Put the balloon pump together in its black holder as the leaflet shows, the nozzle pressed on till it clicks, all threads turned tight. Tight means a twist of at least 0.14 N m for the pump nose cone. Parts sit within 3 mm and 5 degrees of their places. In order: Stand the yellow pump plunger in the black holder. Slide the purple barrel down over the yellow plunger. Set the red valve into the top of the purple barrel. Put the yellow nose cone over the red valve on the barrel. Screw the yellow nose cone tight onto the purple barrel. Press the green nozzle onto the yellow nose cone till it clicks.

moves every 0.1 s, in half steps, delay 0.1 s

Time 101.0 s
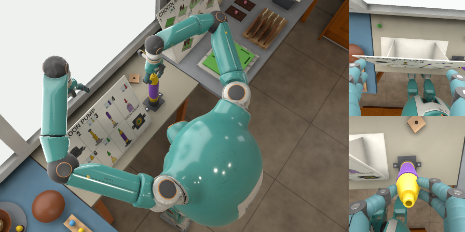C565 R498812439500600501560499580028t500478644i512523646m488524646e560765478 L427775386500600500560500580126t500575645i512426647m488426647e433748318

R499512502498592499500
R499512502497592501500
R499512502497590501500
R499512502499590502500
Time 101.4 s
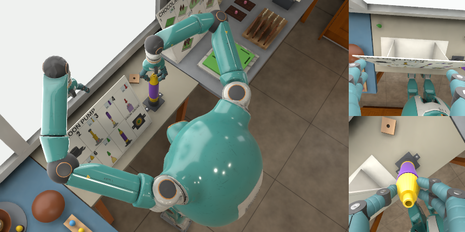C565 R498812439500600501598499518028t500478644i512523646m488524646e560763478 L427775386500600500560500580126t500575645i512426647m488426647e433748318

R499512502499590502500
R499512502499590502500
R499512502497592501500
R501512503499590502500
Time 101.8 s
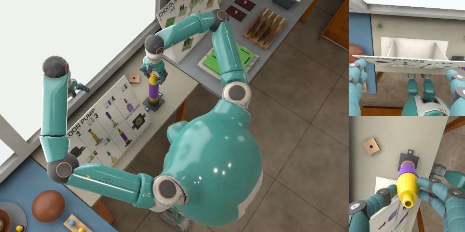C565 R498812439500600501589500454028t500478644i512523646m488523646e561762478 L427775386500600500560500580126t500575645i512426647m488426647e433748318

R501512503500592500500
R501510503500590500500
R499512502500590500500
R501512503500590500500
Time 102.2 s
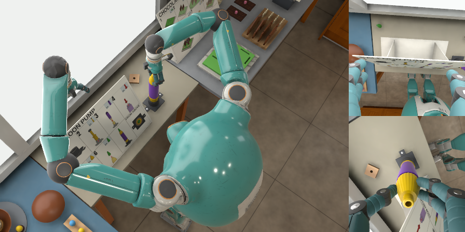C565 R499812439500600500549500413028t500478644i512523646m488523646e562761478 L427775386500600500560500580126t500575645i512426647m488426647e433748318

R502512501500592500500
R502512501500590500500
R502512501500590500500
R502512501500580500500
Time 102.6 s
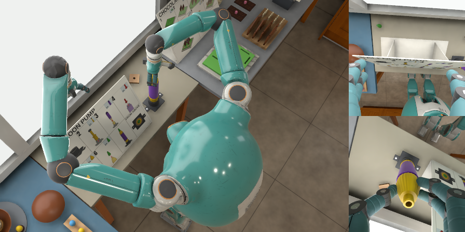C565 R499812439500600500478500402028t500478644i512523646m488523646e562759478 L427775386500600500560500580126t500575645i512426647m488426647e433748318

R502512501500566500500
R502512501501542498500
hold
hold
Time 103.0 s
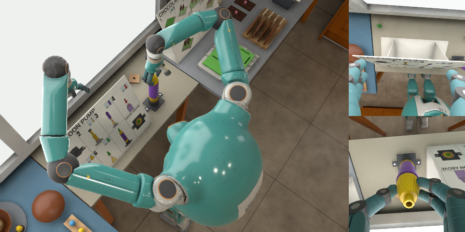C565 R499812439500600500436500423028t500478644i512523646m488523646e563758477 L427775386500600500560500580126t500575645i512426647m488426647e433748318

R499502502500500500500t500525490i500479493m500479493
Rt500511497i500491498m500491498
Rt500499500i500501500m500501500
R502502501501498498500t500498500i500502500m500502500
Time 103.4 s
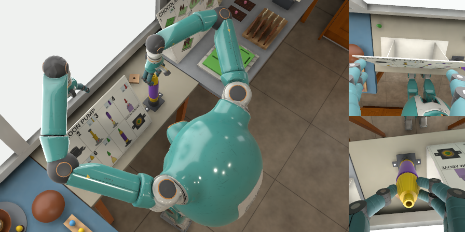C565 R499812439499600500435500424029t500477645i512523646m488524646e563758477 L427775386500600500560500580126t500575645i512426647m488426647e433748318

R502502501501482498500t500498500i500503500m500503500
R500502500500460500500t500497500i500504500m500504500
R497502501500428500500t500493500i500507500m500507500
R497500501501402498500t500492500
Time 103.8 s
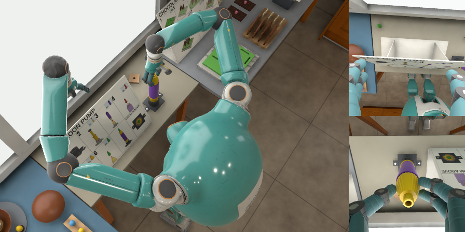C565 R499812439500600500447500415036t500474645i512527646m488527646e563759478 L427775386500600500560500580126t500575645i512426647m488426647e433748318

R498500499503390499500t500495500
R498500499502388501500
R498502499500388500500e497508501
R498502499501390498500
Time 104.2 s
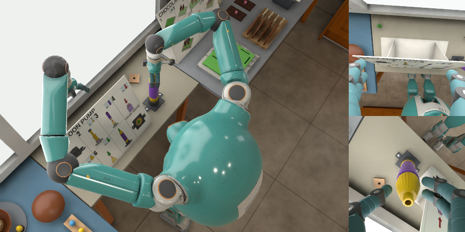C565 R499812439500600501511501401048t500467645i512532646m488532646e562762478 L427775386500600500560500580126t500575645i512426647m488426647e433748318

R498500499501388498500t500499501
R498500499500386500500
R498502499500386500500
R500502500502388501500
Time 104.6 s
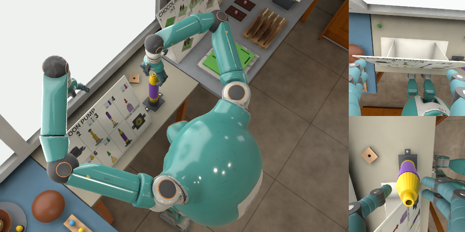C565 R498812439500600500581500441049t500466645i512532646m488533646e561764478 L427775386500600500560500580126t500575645i512426647m488426647e433748318

R501500498502388501500
R499500497502390501500e496506500
R501502498501388498500
R501500498501386498500
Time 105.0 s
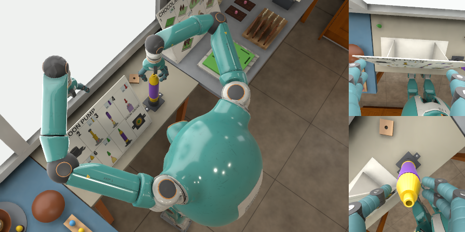C565 R498812439500600500596500529049t500466646i512532646m488533646e560767479 L427775386500600500560500580126t500575645i512426647m488426647e433748318

R501500498500388500500
R503502499502390501500
R503502499503388499500
R503500499501388498500e498506499
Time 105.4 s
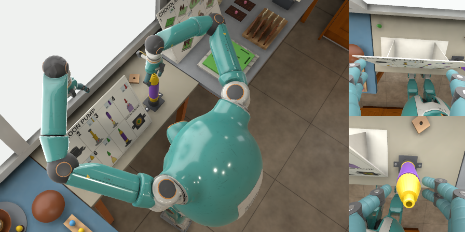C565 R498812439500600500543500590049t500466646i512532646m488533646e559770479 L427775386500600500560500580126t500575645i512426647m488426647e433748318

R502500501500388500500e507488499
R502500501500388500500
R502502501501388498500e500502500
R502500501500388500500t500505500i500497501m500496501
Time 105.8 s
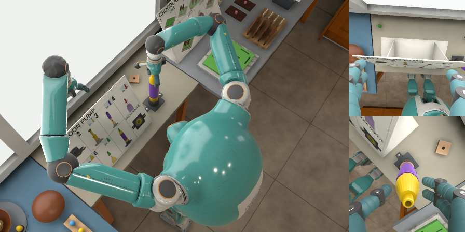C565 R499812438500600500462500593049t500466646i512532646m488533646e559770479 L427775386500600500560500580126t500575645i512426647m488426647e433748318

R500500500500388500500i500496501e502502501
R502502501502390501500t500506499i500495500m500495500e504488500
R501498503502402501500t500506500i500495500m500494500
R501498503501420498500t500505500i500495500m500494500
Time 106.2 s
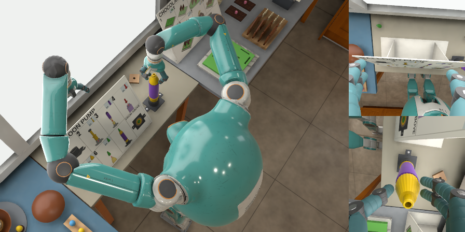C565 R499813439500600500406500535041t500471646i512529647m488529647e560769479 L427775386500600500560500580126t500575645i512426647m488426647e433748318

R499500502501454498500t500505500i500495500m500495500
Rt500501500i500495500m500499500
R500502500t500502499i500499499m500498499
Rt500514496i500491497m500489497
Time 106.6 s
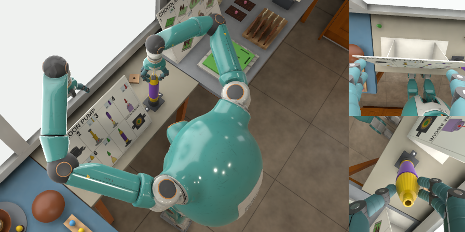C565 R499812439500600500400500498033t500474646i512525647m488525647e560770479 L427775386500600500560500580126t500575645i512426647m488426647e433748318

Rt500525490i500482494m500481494
Rt500532485i500476491m500475491
hold
R500504500500504500500t500533483i500474490m500473489
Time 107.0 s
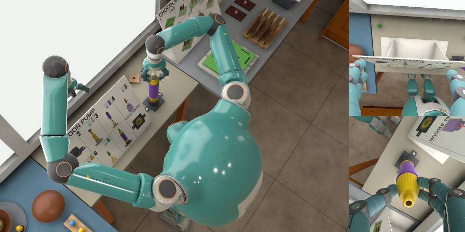C565 R499812439500600500400500499028t500478645i512523646m488523646e560770479 L427775386500600500560500580126t500575645i512426647m488426647e433748318

R500510500500512500500t500533482i500473489m500472488
R500516500500532500500
R500520500498562499500t500533483i500472489
R500526500498582499500
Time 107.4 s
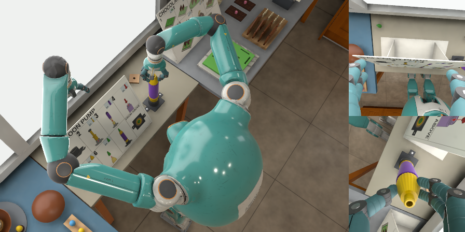C565 R499813439499600501401499515028t500478644i512523646m488523646e560770479 L427775386500600500560500580126t500575645i512426647m488426647e433748318

R500528500498590499500
R500530500499590497500
R498530499497590497500
R498530499496592498500
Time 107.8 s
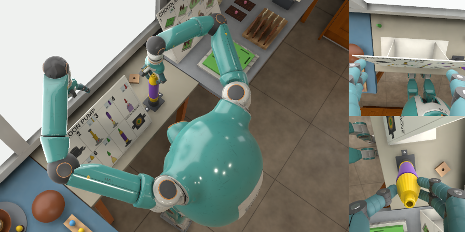C565 R499813438499600501430499572028t500478644i512523646m488523646e560769479 L427775386500600500560500580126t500575645i512426647m488426647e433748318

R499532502498590499500
R499530502499590497500
R499530502497590497500
R499530502497590497500
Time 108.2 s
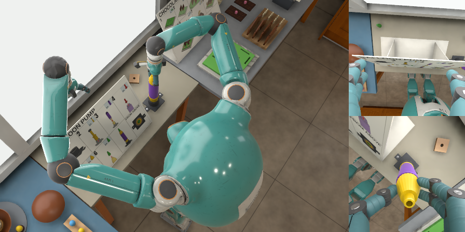C565 R499813438499600501489499599028t500478644i512523646m488524645e560768479 L427775386500600500560500580126t500575645i512426647m488426647e433748318

R499532502496590498500
R499530502496590498500
R499530502496590498500
R497530501496590498500
